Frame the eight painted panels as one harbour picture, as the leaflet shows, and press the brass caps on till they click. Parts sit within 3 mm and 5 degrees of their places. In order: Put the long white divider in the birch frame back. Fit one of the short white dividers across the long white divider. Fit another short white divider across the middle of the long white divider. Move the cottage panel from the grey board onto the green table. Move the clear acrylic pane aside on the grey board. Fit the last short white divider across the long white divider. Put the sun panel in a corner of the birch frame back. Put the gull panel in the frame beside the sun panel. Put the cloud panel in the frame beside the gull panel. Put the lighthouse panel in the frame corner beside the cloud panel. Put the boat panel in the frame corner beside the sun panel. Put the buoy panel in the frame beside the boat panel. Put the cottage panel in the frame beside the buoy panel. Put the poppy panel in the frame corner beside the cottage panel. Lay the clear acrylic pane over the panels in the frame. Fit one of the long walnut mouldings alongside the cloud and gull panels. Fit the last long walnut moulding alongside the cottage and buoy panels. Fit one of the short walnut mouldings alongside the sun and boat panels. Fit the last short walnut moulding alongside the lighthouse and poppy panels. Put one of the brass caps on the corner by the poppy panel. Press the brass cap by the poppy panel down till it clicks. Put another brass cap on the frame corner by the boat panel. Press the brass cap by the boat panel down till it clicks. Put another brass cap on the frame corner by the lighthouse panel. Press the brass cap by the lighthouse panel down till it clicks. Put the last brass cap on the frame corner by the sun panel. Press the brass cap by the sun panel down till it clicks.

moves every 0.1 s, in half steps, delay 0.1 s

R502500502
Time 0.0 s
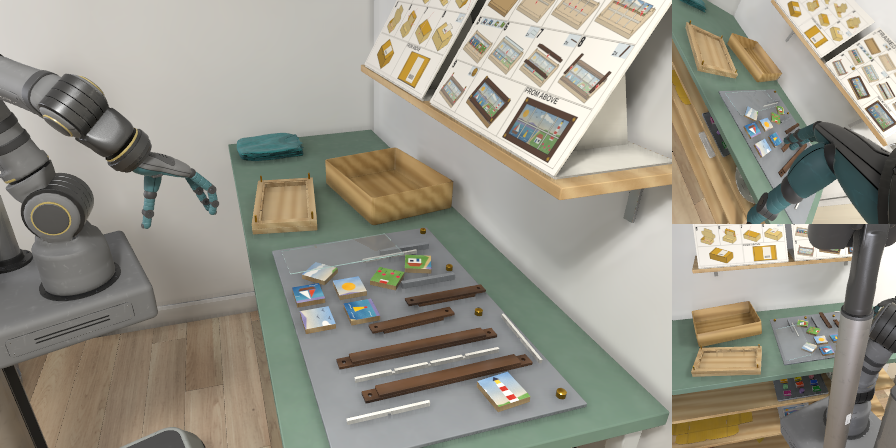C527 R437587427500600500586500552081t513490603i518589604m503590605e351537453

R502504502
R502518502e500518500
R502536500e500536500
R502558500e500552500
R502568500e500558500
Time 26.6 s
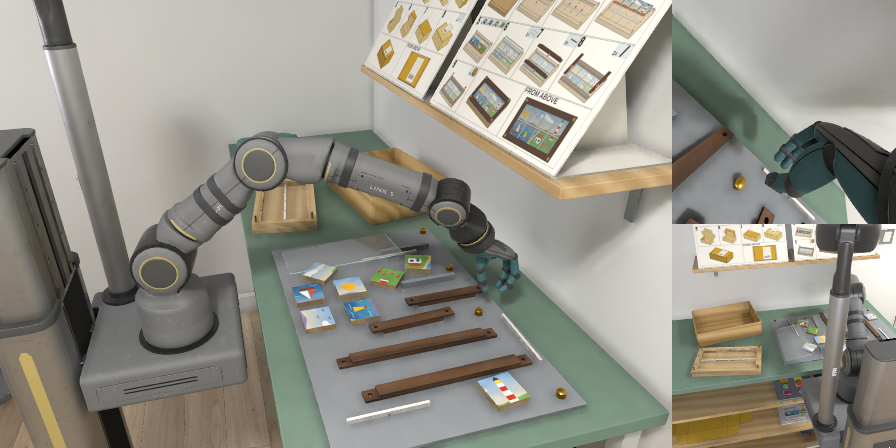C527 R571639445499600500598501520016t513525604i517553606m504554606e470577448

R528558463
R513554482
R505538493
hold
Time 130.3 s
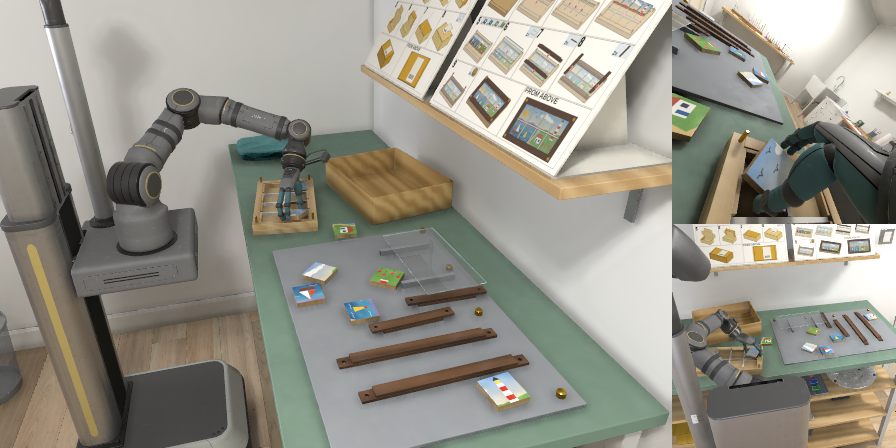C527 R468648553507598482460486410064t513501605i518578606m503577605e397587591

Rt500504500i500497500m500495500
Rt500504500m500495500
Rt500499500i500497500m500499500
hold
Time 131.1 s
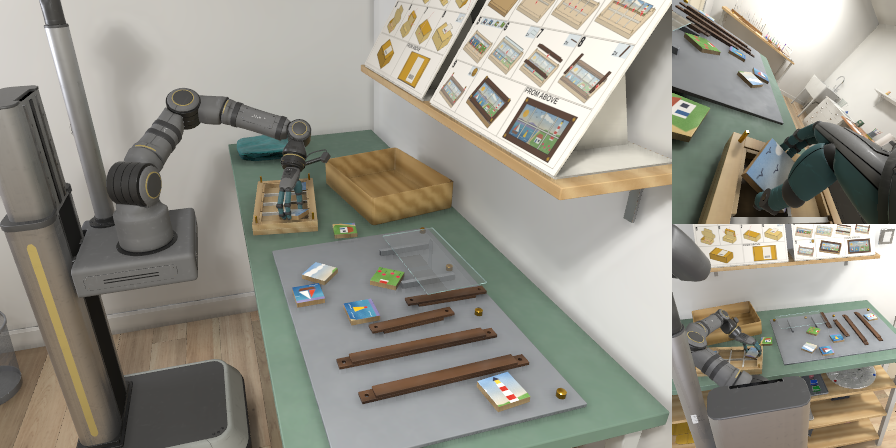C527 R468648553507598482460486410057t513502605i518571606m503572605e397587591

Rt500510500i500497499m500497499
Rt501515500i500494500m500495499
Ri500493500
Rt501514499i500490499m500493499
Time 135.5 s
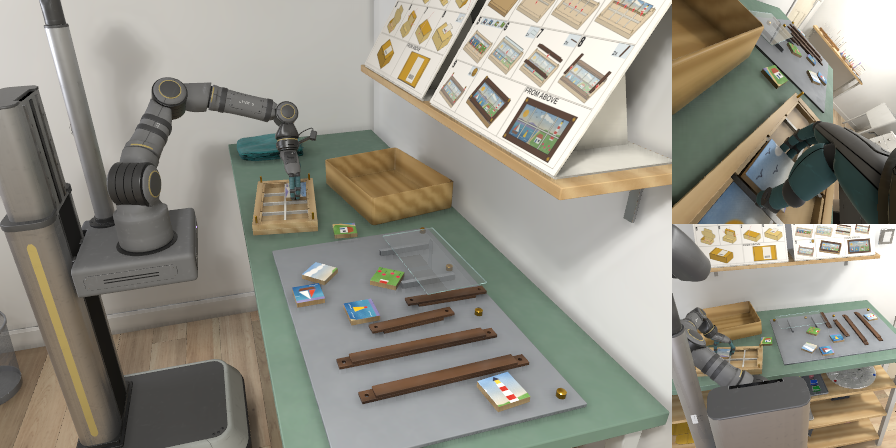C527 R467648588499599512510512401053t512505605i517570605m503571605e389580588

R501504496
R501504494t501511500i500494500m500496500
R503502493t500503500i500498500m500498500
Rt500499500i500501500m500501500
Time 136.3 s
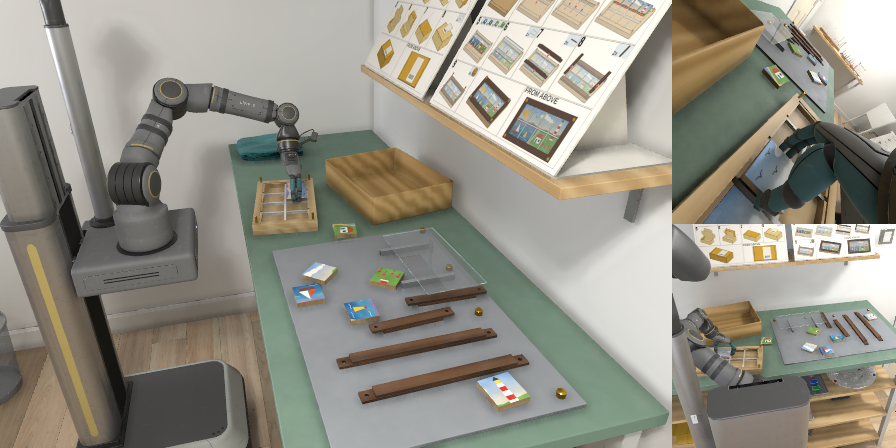C527 R468649587499599512510512401058t512502604i518572606m503572605e389580588

hold
Rt500498500i500504500m500504500
R502496498t500499500i500504500m500504500
R502494498
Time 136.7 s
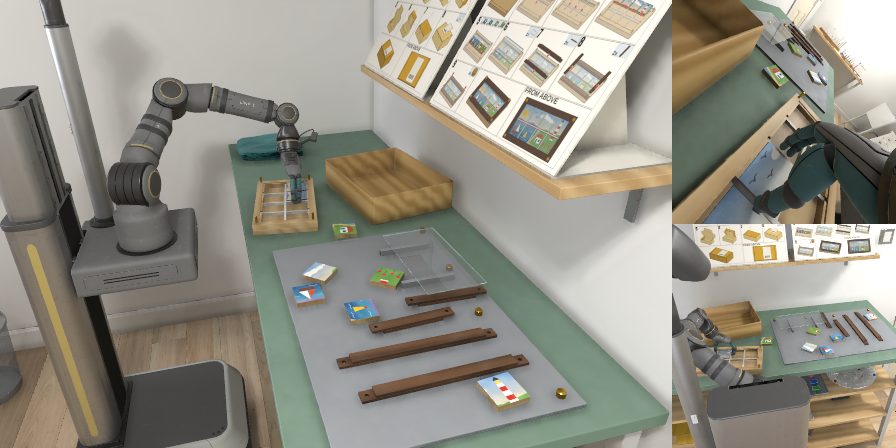C527 R468649587499599512510512401063t512500604i518575606m503576605e389580588

hold
hold
Ri500501500
hold
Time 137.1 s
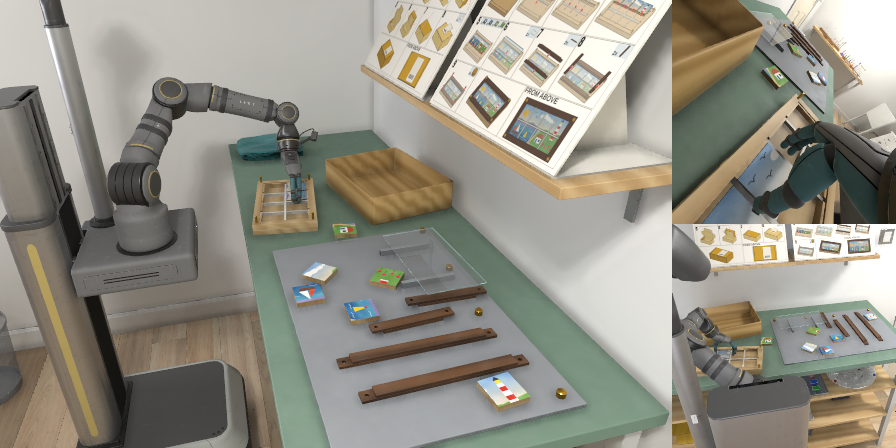C527 R468648587499599512510512401067t512499604i518579606m503579605e389580588

hold
R500488500
R501474496m501501500
R503452483500504500500
R508438462498506500500
R517446420496514501500
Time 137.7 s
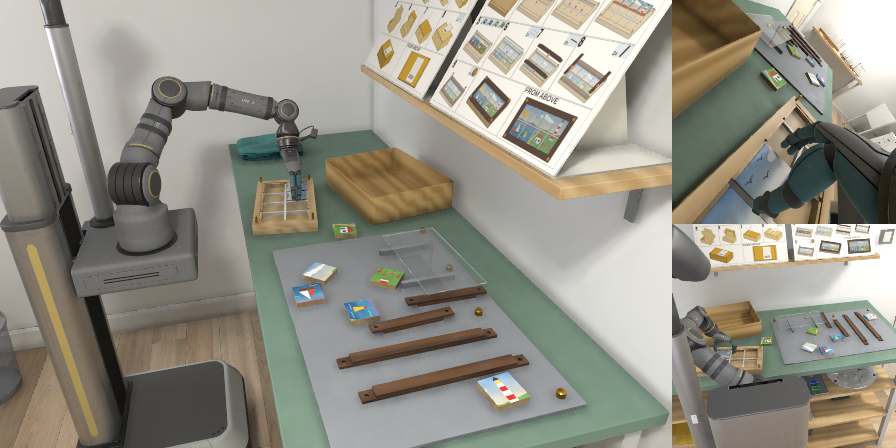C527 R468645586499599512510512401068t512499604i518579606m504579605e389579587

R526464378496522503500
R532484344494528503500
R535494326494532503500
R536498319494532501500
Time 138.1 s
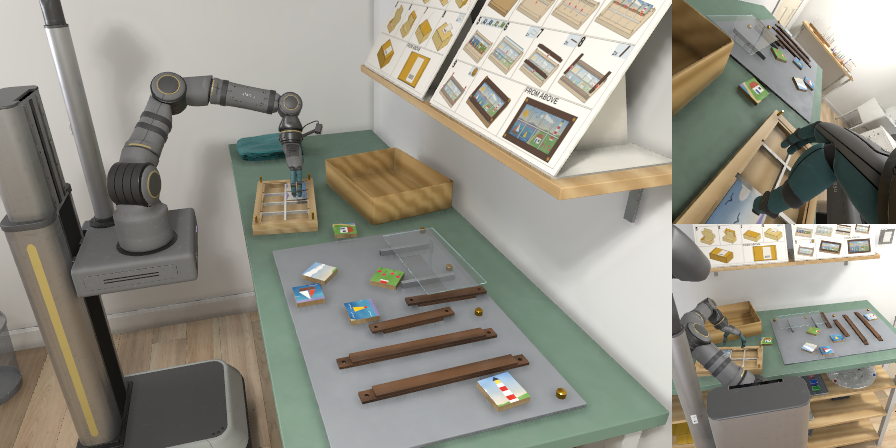C527 R471639572499599511500511401068t512499604i518579606m504579605e392575584

R537500315494534501500e569508474
R537500315492532501500
R537500315492534501500
R537500315492532501500
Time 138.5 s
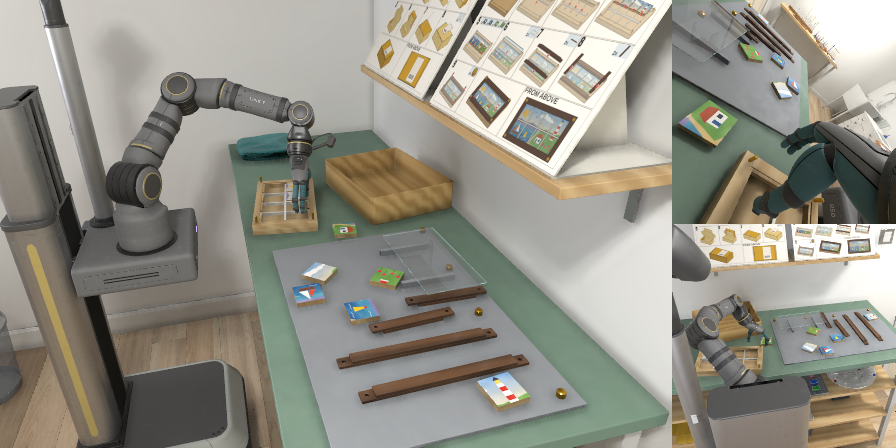C527 R476639545500600508484508402068t512499604i518579606m504579605e401576579

R537500315492532501500
R537500315494532501500
R535502317494532501500
R535502326494532499500
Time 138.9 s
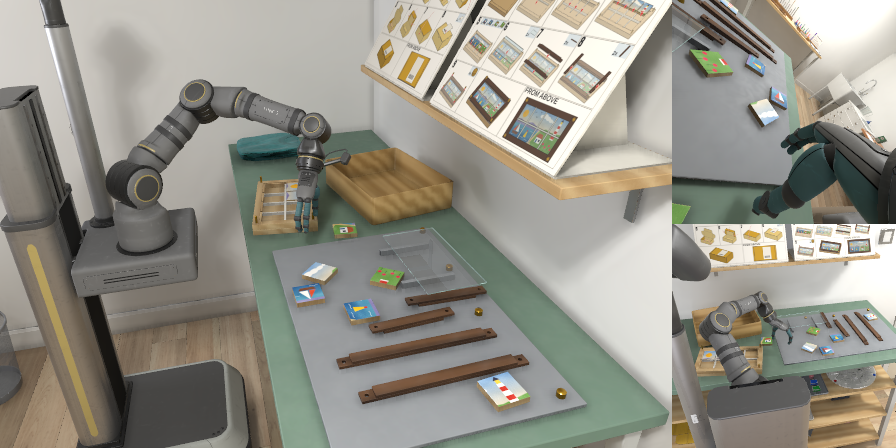C527 R481639518500600504467504406068t512499604i518579606m504579605e415579571

R531508340494530499500
R524526378494522499500
R516548416496514501500
R506556454
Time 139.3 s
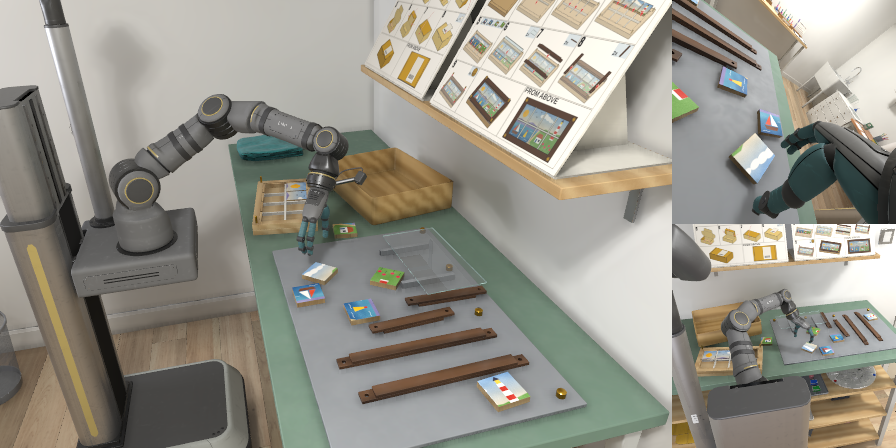C527 R486640494500600501453501412068t512499604i518579606m504579605e428586557

R502552479
R501534492
hold
hold
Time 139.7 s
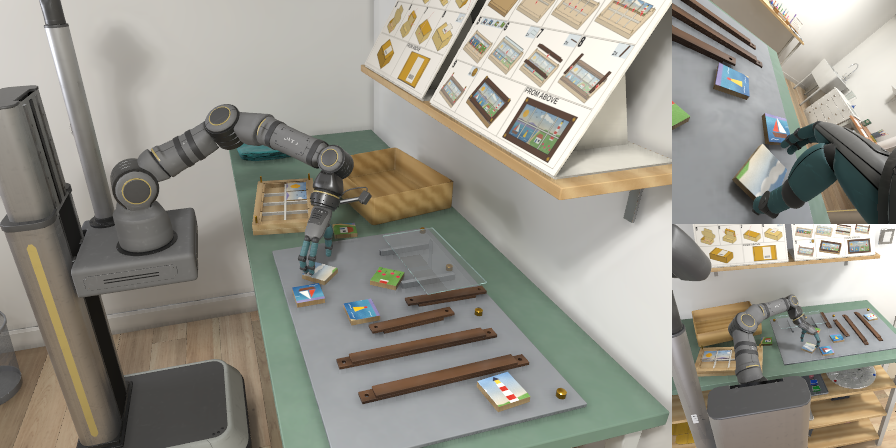C527 R487647488499600500450500413068t512499604i518579606m504579605e432590554

hold
hold
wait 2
R500508498500500498500
R500516498
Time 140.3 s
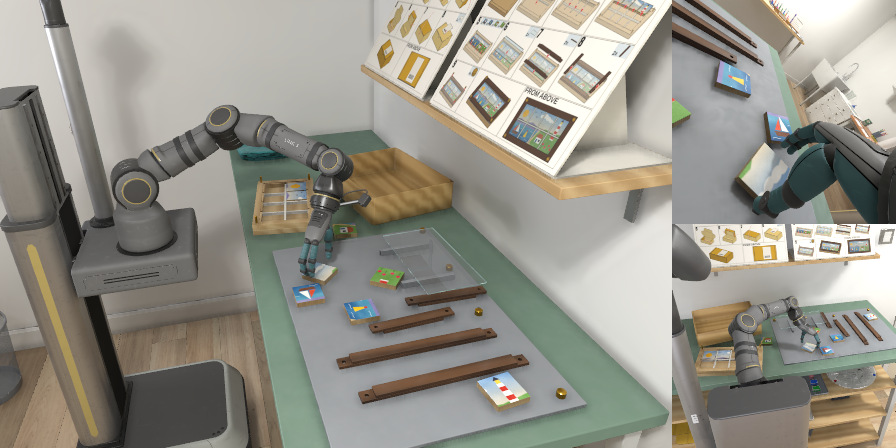C527 R487648488500600500450500413068t512499604i518579606m504579605e432591554

R500524498
R500526500
R500520500
hold
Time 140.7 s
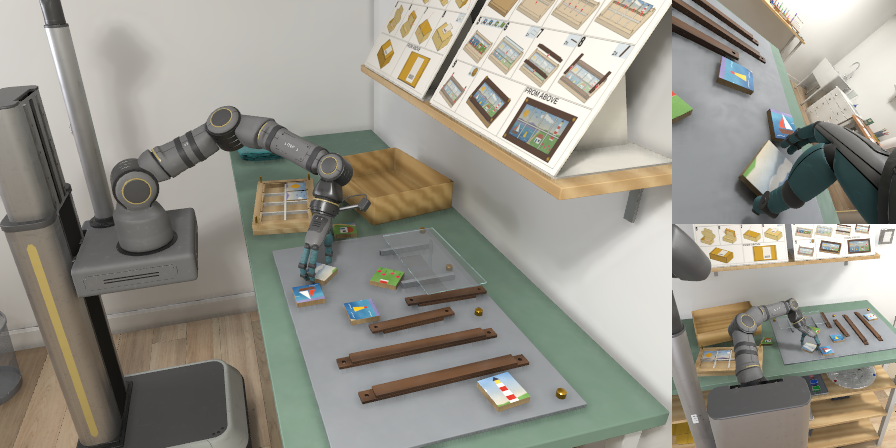C527 R487652488500600500450500413068t512499604i518579606m504579605e432591554

hold
Rt500503500i500499500m500497500
Rt500505500i500497500m500495500
Rt500505500
Rt500505500i500497500m500495500
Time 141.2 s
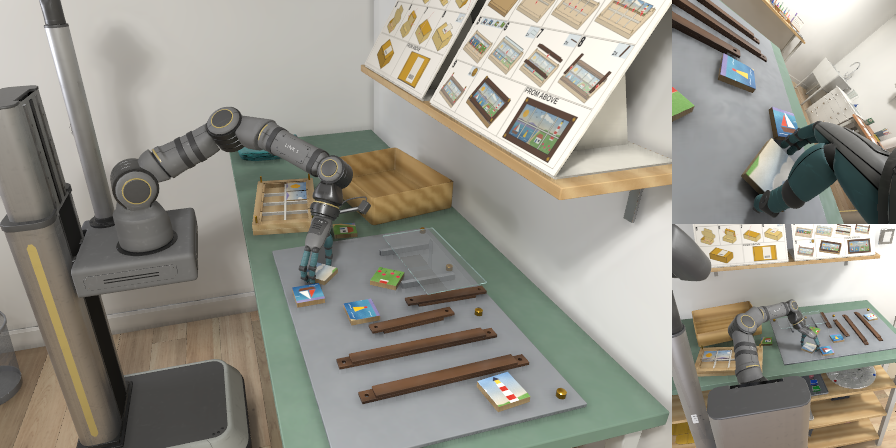C527 R487653488500600500450500413063t512501604i518578606m504577605e433592555

Rt500505500i500497500m500495500
Rt500505500i500497500m500495500
Rt501500500i500497500m499500500
Ri500497500m500501500
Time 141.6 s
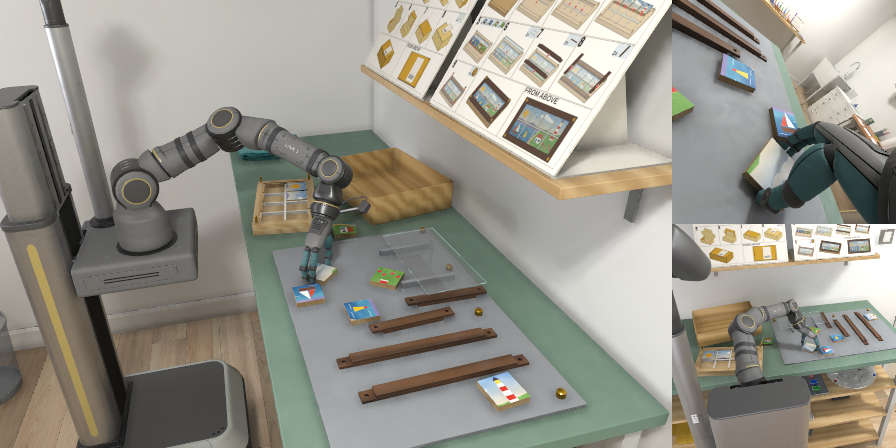C527 R487653488500600500450500413056t513505604i518574606m504573606e433592555

Rt500501500i500501500m500499500
Rt500508500i500498500m500497500
Rt500513500i499495500m500495499
Rt500515499i499492500m500495499
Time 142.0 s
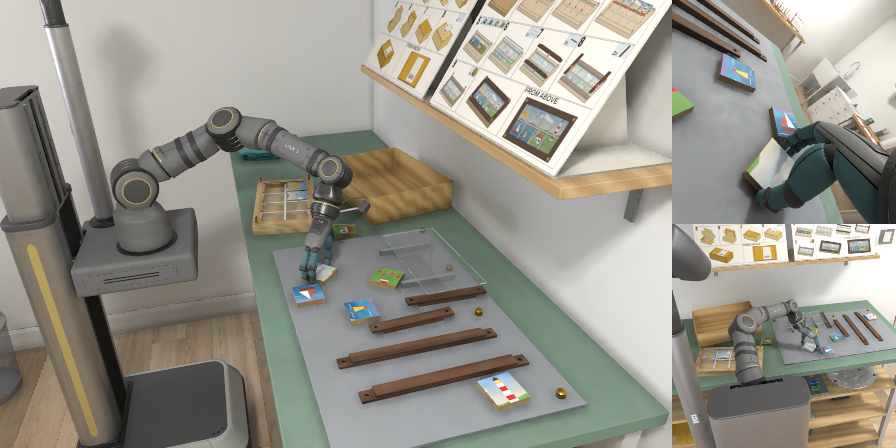C527 R487653488500600500450500413055t513506604i518574606m503573606e433592555

Ri500492500m500494499
Rt500514499i500491500
Rm500493499
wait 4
R498500500
hold
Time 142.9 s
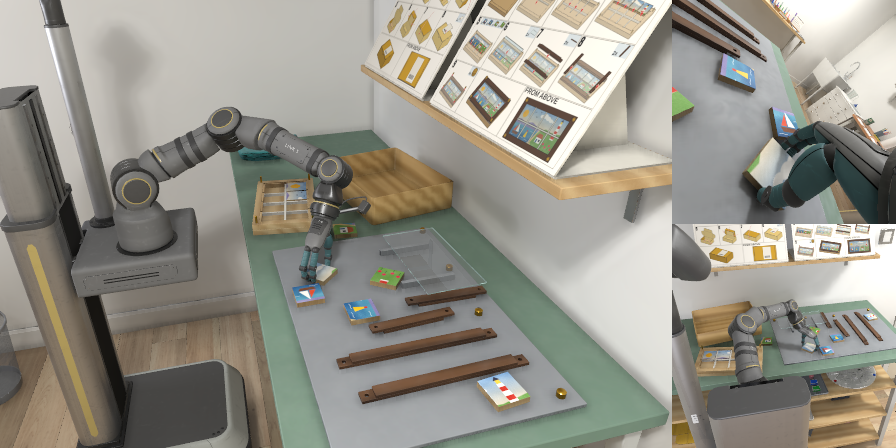C527 R487653488500600500450500413053t513507605i518573606m503573605e433592555

hold
hold
R500488500
R500470500
R501442504
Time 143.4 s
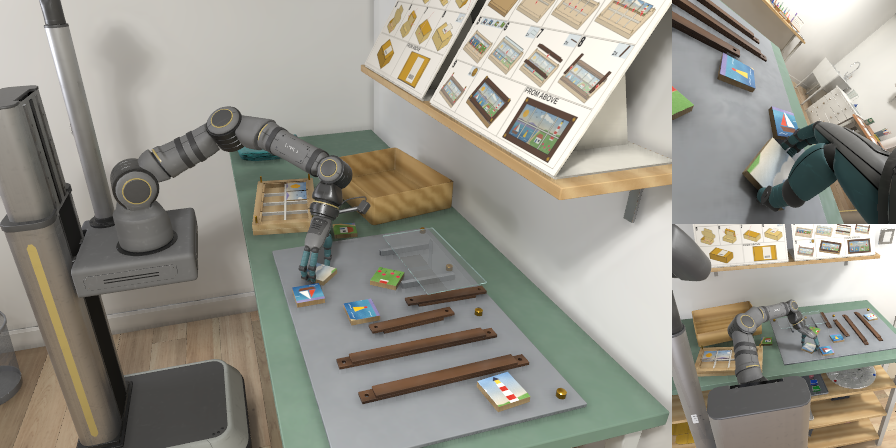C527 R486653488500600500450500413053t513507605i518573606m503573605e432592555

R502420512500496500500e487476504
R504424524498476500500
R504440536500452500500
R507464550500426500500
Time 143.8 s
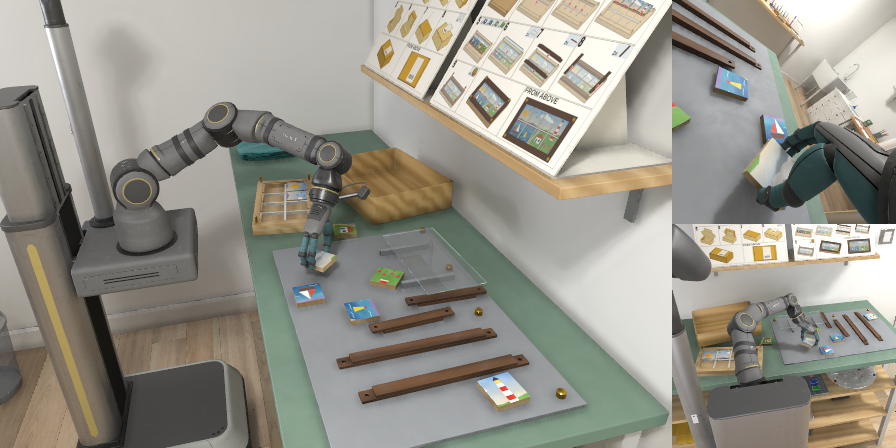C527 R487643489501600500452500412053t513507605i518573606m503573605e430588555

R507480562500410500500
R508492572498402500500t499514499
R509498576498398500500
R509500578498398502500
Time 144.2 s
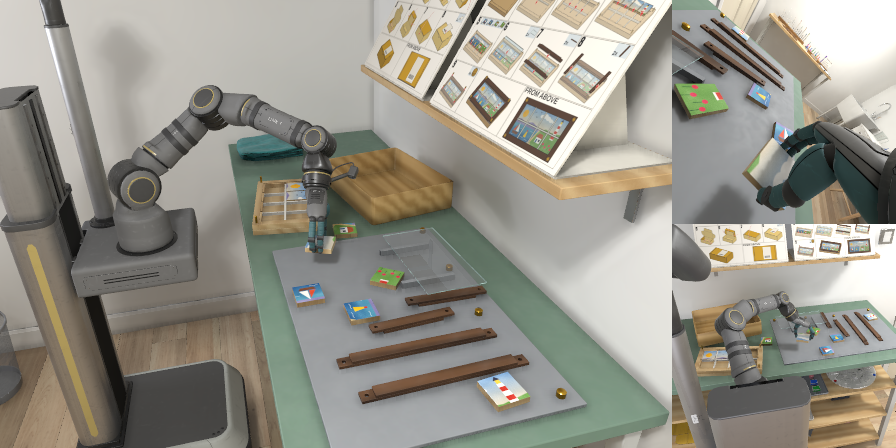C527 R488639497501600500491500400053t513507605i518573606m503573605e421579563

R509502578500398502500
R508500580500398500500
R505500578500396500500
R503500579500396500500
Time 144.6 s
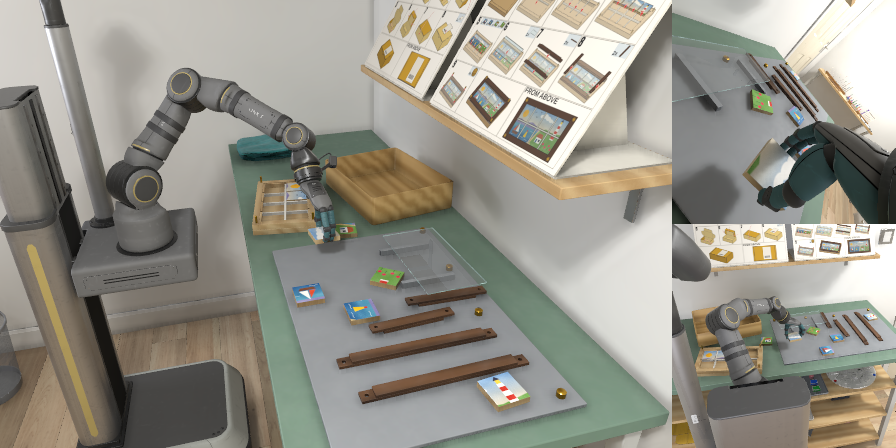C527 R489639509500600500542500409053t512507605i518573606m503573605e408569564

R501502577500396500500
R497502576502396500500
R495500576502396500500
R489496577502396498500
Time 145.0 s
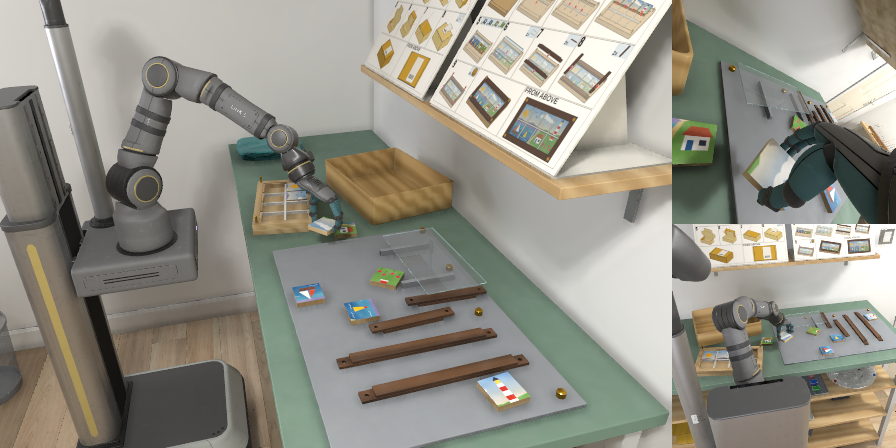C527 R490639520499600500582500443053t512507605i518573606m503573605e399559553

R485492580502398498500
R479492581503398495500
R476494581503398495500
R472494582505396495500
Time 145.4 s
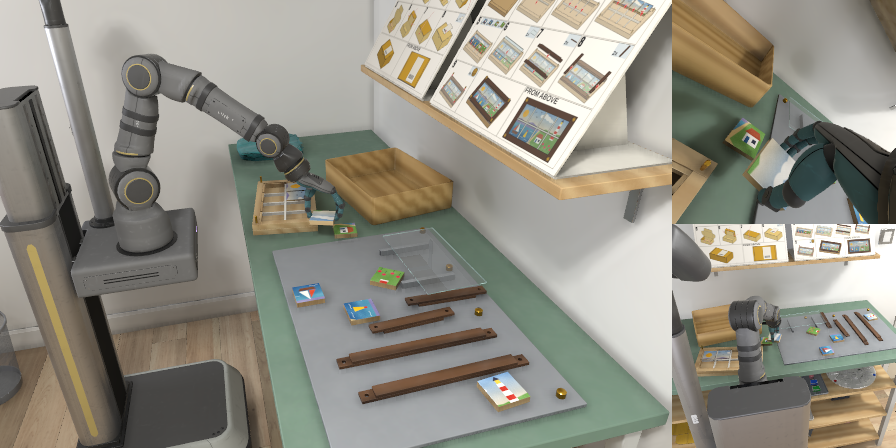C527 R488639532500600500600500493053t512507604i518573606m503573605e393555541

R468496583505396493500
R464496583507394495500
R460498584507394495500
R457498582508396497500
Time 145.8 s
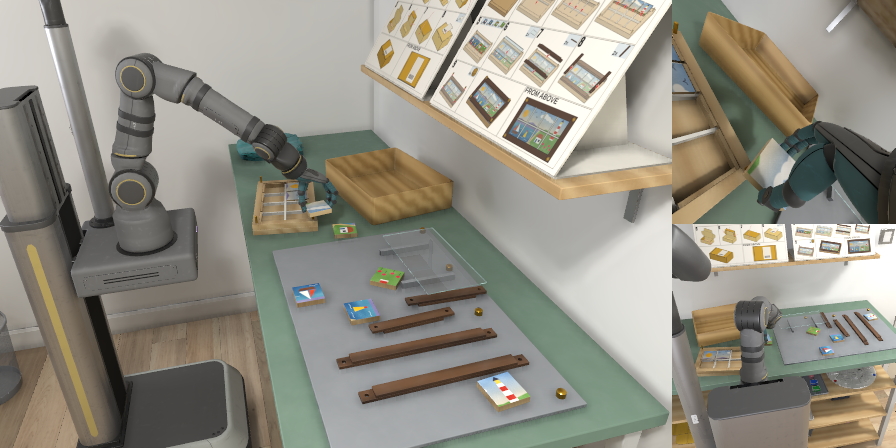C527 R483639544501600502590498544053t512507604i518573606m503573605e392555538

R455500581508396497500
R455498581508396497500t501514499m500494500
R455500581506396497500
R455500579506398497500
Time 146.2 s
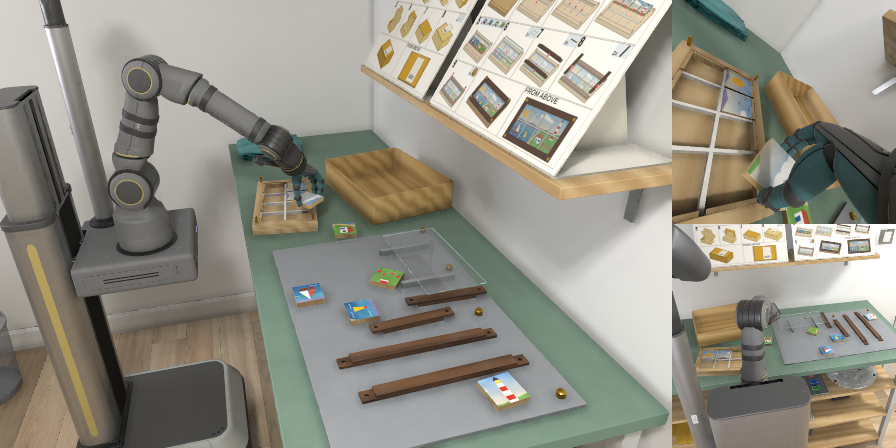C527 R477639557501600505555495584053t512507604i518573606m503573605e396556538

R456502577506402497500
R464512563504418497500
R472526548504436497500
R483536529502460500500
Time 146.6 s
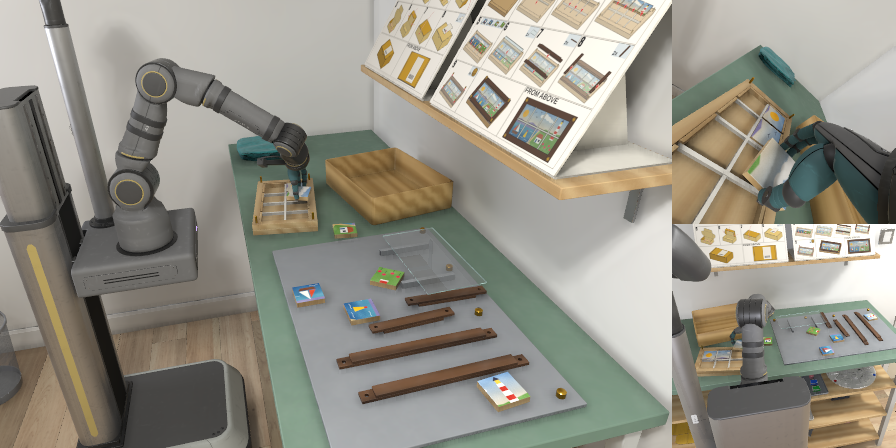C527 R470639568500600508507492599053t512507605i518573606m503573606e402559539

R493540516
R497530507e518510511
hold
hold
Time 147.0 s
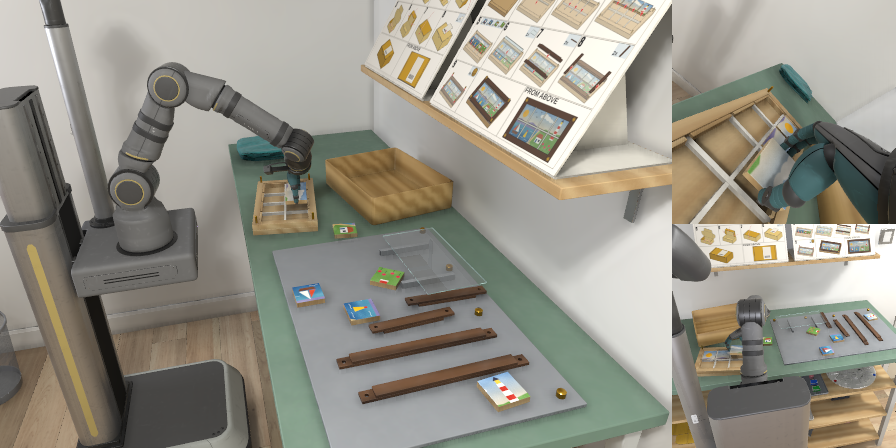C527 R468644572499600509490491599053t512507605i518573606m503573606e407561540

hold
hold
hold
R500508498
R498514498
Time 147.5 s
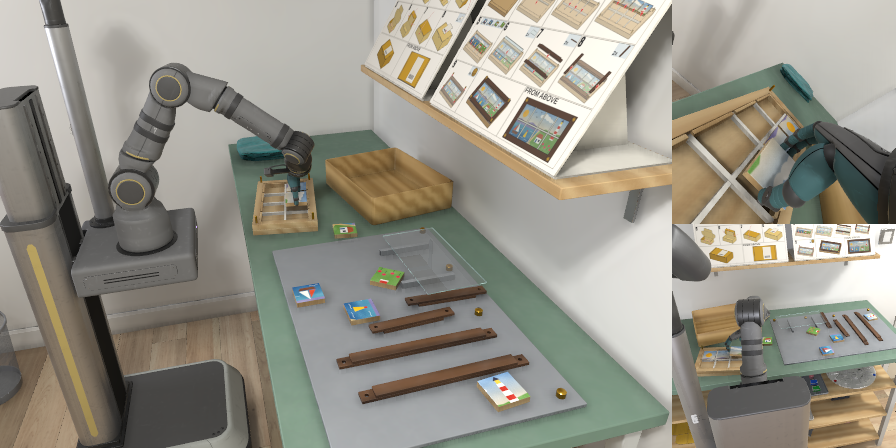C527 R468645572499600509489491599053t512507605i518573606m503573606e407561541

R500518500
R500514500
R504510499t502514499
R506506499
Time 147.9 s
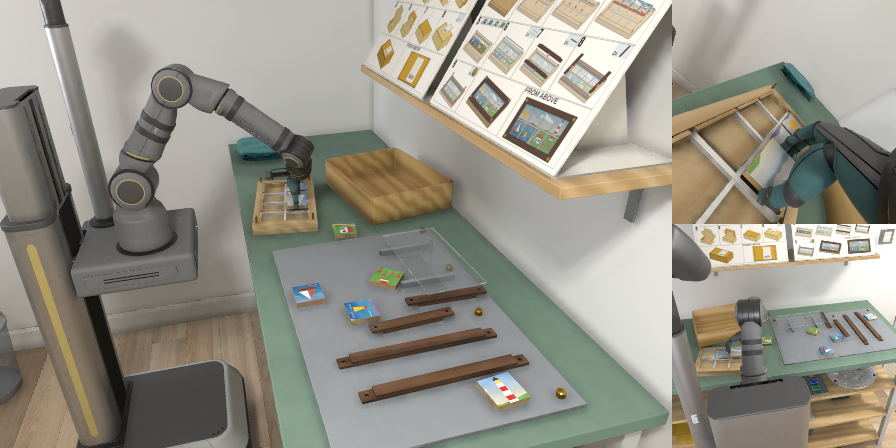C527 R468648572499600509489491599053t512507605i518573606m503573606e408562541

R506506499
R504506499
R502506498
R501504494t500511500i500494500m500495500
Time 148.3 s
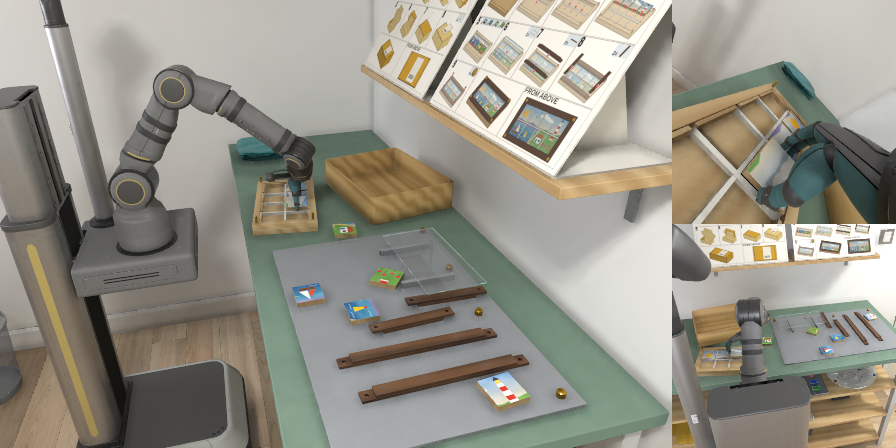C527 R469649572499600509489491599053t513507605i518573606m503573606e409562541

Rt500504500i500498500m500498500
Rt500499500i500501500m500501500
Rt500499500i500501500m500502500
Rt500498500i500502500m500502500
Rt500498500i500502500m500502500
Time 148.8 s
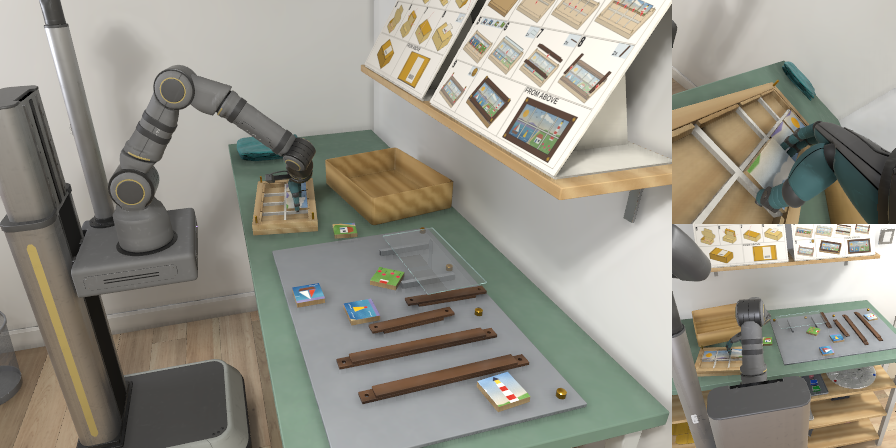C527 R469649572499600509489491599057t513505605i518574606m503574606e409563541

Rt500497500i500503500m500502500
Rt500497500i500502500m500502500
Rt500496500i500503500m500503500
R500496500i500501500
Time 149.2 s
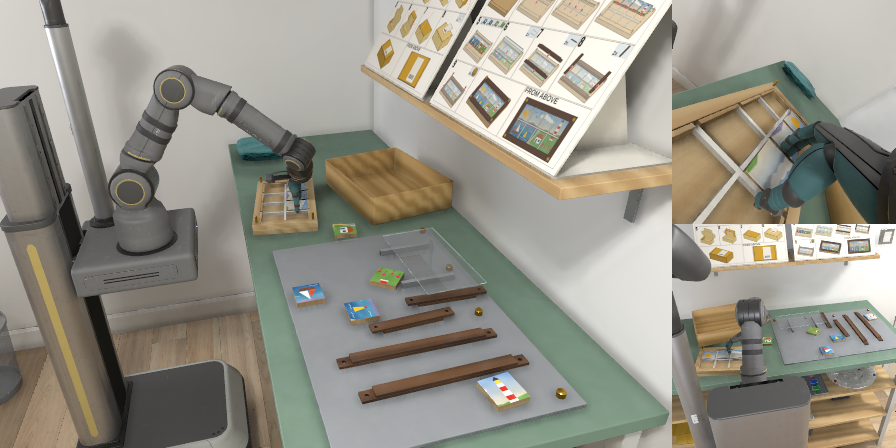C527 R469649572499600509489491599062t513503605i518577606m503577606e409563541

R500494500i500501500
hold
hold
hold
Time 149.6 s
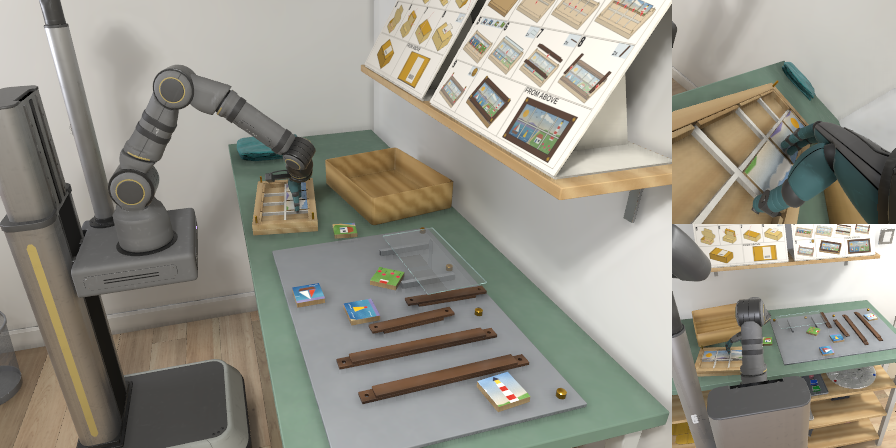C527 R469649572499600509489491599067t513500605i518579606m503579606e409562541

hold
R502486500
R503470495500502500500t500499500i500501500
R511448482500510500500
R523436459498520500500
R549446418498538500500
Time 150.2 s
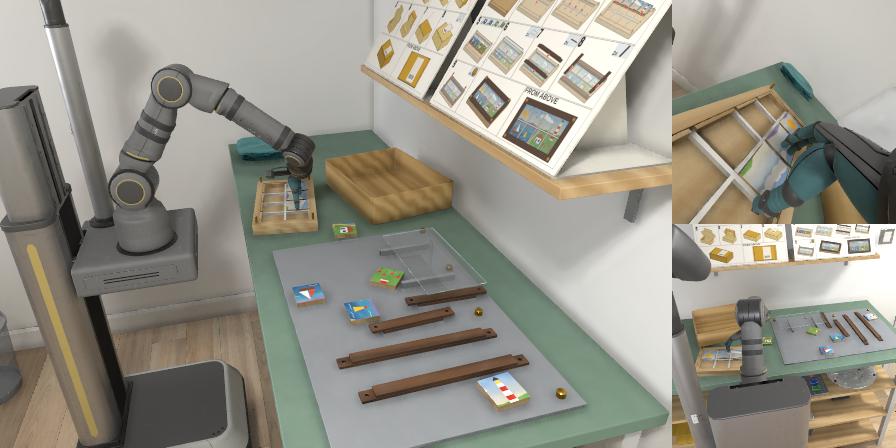C527 R469645571499600509490491599068t513499605i518580606m503579606e408562541

R571466380496556503500
R588486351496570503500
R597496335494578503500
R600498328494582503500
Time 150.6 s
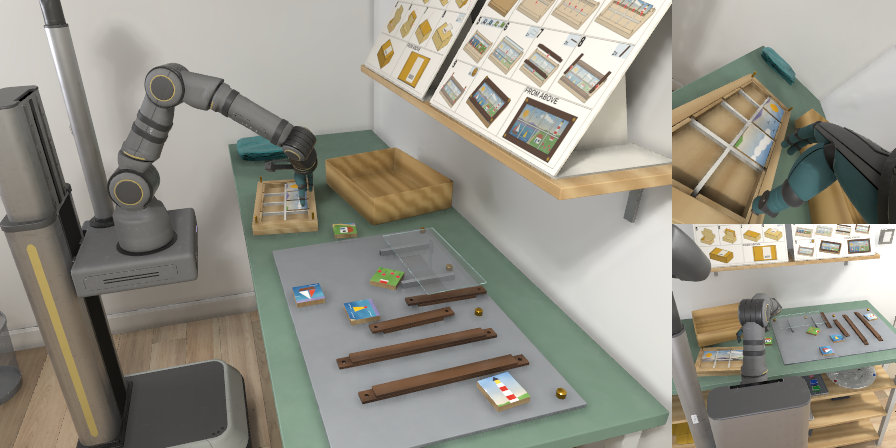C527 R477639557500600507514493599068t513499605i518580606m503579606e407561538

R602498326494582503500
R602500326494582501500
R602500326494582501500
R602500326494584501500
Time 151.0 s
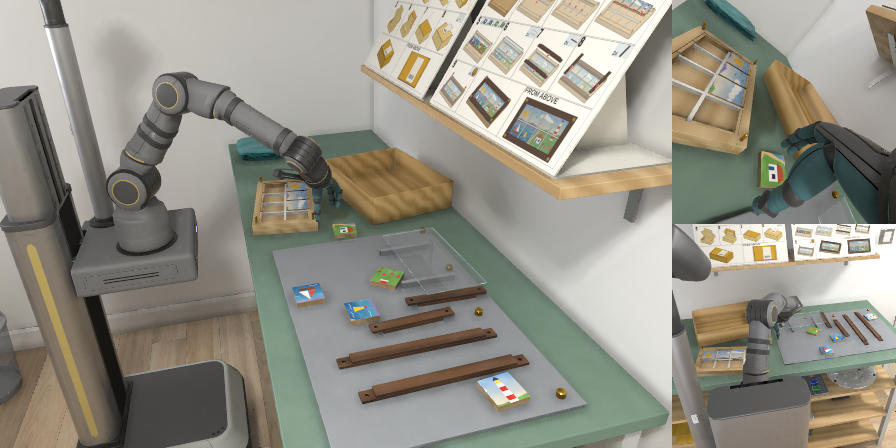C527 R492639532500600505553496585068t513499605i518580606m503579606e413565532

R600500330494582501500e561560465
R595500344496576501500e559566467
R584500362496566501500
R565500393496552501500
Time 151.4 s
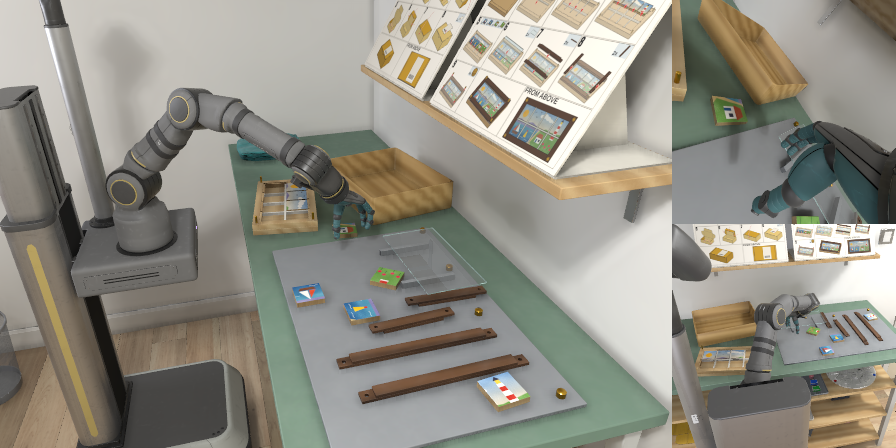C527 R506639506500600502583499556068t513499605i518580606m503579606e421573527

R546500425496538501500
R527500457
hold
hold
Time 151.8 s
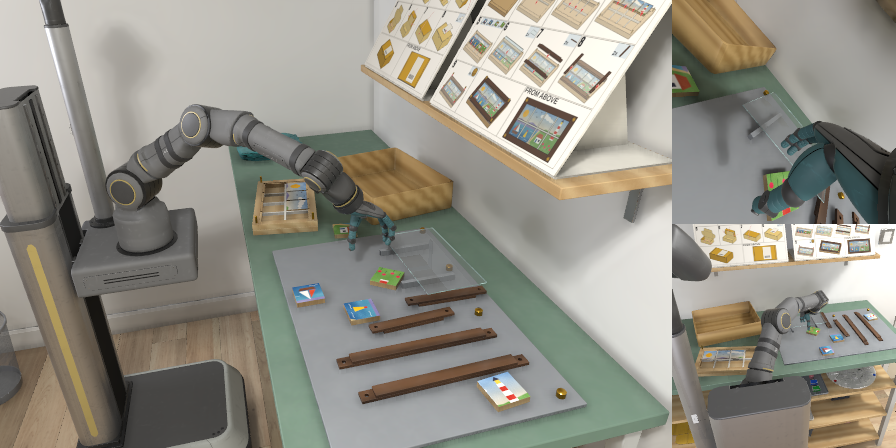C527 R515639492499600500594500535068t513499605i518580606m503579606e427581522

hold
hold
hold
B501498500
B502491500
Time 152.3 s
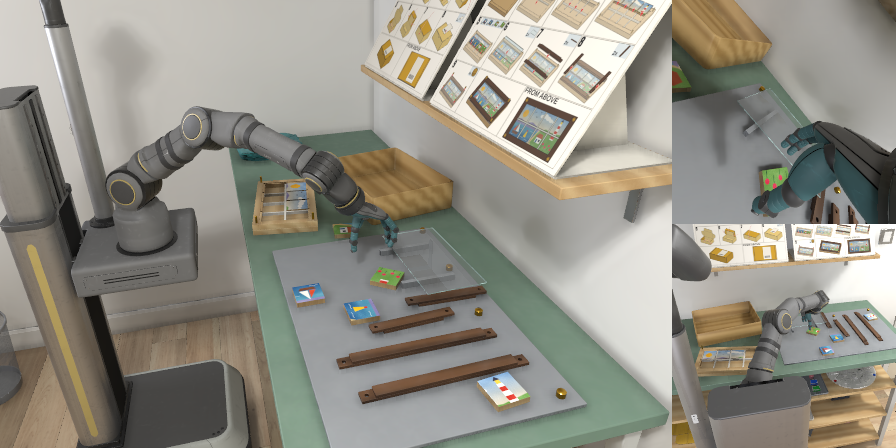C527 R515639491500600500594500533068t513499605i518580606m503579606e427582522

B504481500
B506470500
B509461500
B511452501
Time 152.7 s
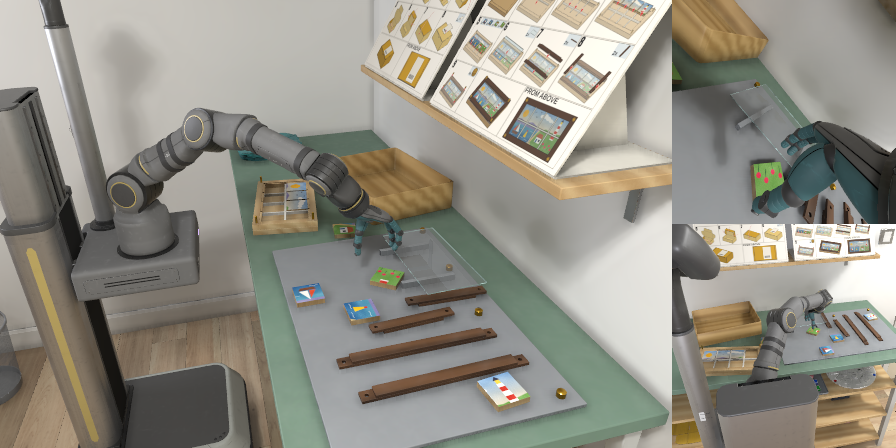C527 R518638485500600500594500534068t513499605i518580606m503579606e430581516

B513445501
B514438500
B515433500
B516429500
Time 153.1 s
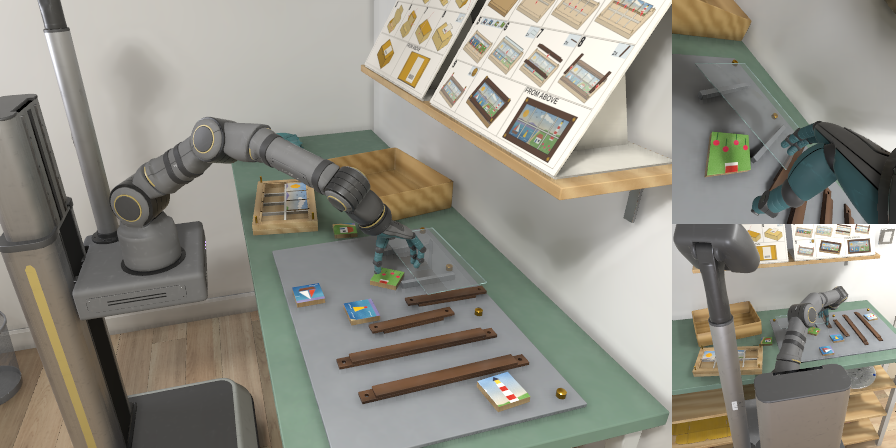C527 R528639465500600500594500534068t513499605i518580606m503579606e440581497

B517428501
B517428501
B516429501
B515432500
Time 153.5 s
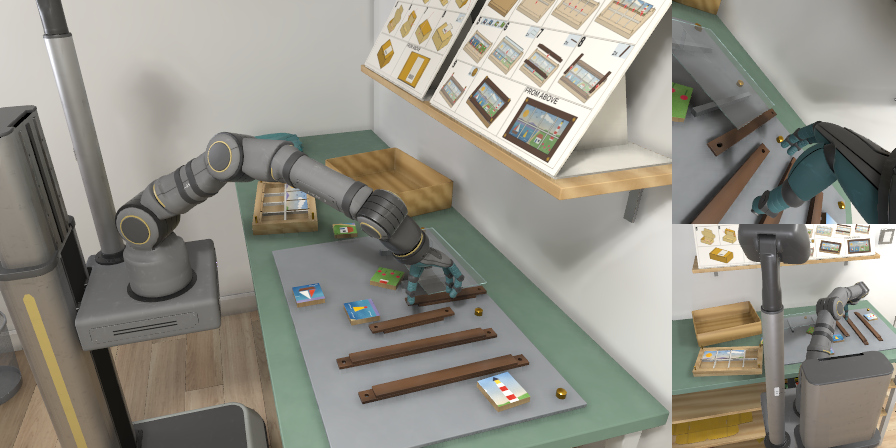C527 R541639439500600500594500534068t513499605i518580606m503579606e453581470

B515437500
B514443500
B512450500
B509458500
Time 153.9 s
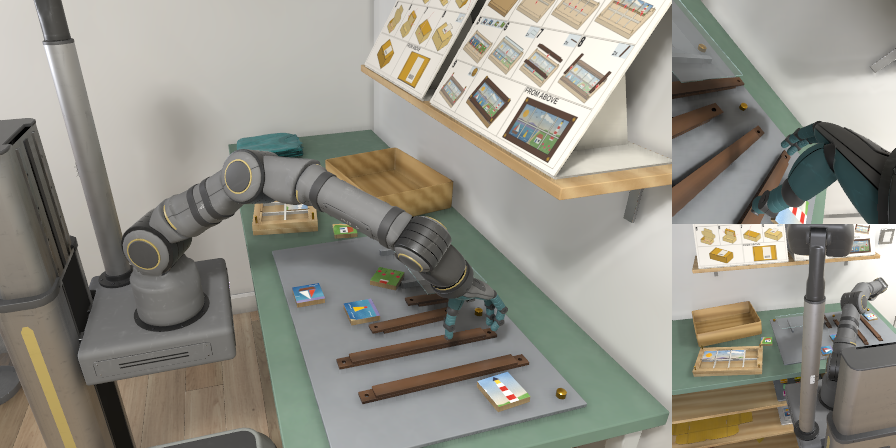C527 R553639415500600500594500534068t513499605i518580606m503579606e465581447

B507467500
B505477501
B503488500
hold
